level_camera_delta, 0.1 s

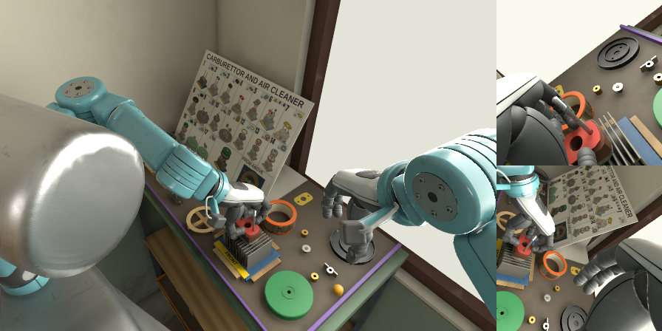R 147 355 283, 0 100 0, -16 0 99, 64, tips 15 7 125, 21 86 126, 4 86 126. L 23 524 419, 12 99 -9, -78 4 -62, 15, tips 17 -25 106, 17 -66 108, 6 -44 65. Base. Camera 620, 2 64 77, 100 -4 0

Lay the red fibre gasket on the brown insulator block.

R500500500500500500499t500500500i500500500m500500500 L500500500500500500501t500501500i500499500m500501500 B500500500
